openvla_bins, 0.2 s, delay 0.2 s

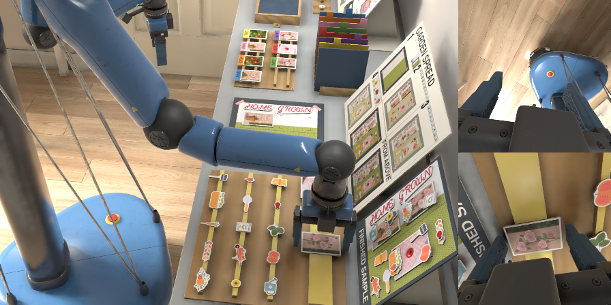R 189 181 1190, 0 74 67, -99 -8 9, 91. L -205 -296 1695, 0 74 67, 23 65 -72, 94. Base. Camera 953, 0 -74 -67

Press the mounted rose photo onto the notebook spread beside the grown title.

128 128 128 128 128 128 192 128 128 128 128 128 128 255 128 128 128
